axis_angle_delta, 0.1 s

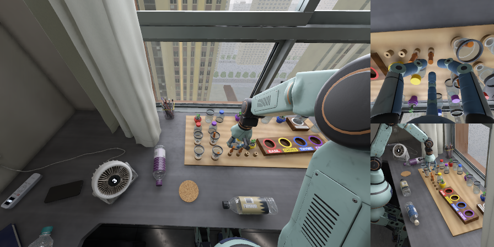R 418 -44 129, 0 0 -100, 56 83 0, 25, tips 0 -21 146, 18 10 146, -18 10 146. Base. Camera 55 211 691, 67 1 -74, 2 -100 0

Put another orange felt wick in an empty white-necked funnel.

position: 0.1 -0.3 -0.5; rotation: 0.00 0.00 -1.00 1.5; gripper: 2.6; thumb: 0.0 0.0 -0.1; index: 0.1 0.0 -0.1; middle: 0.0 0.1 0.0
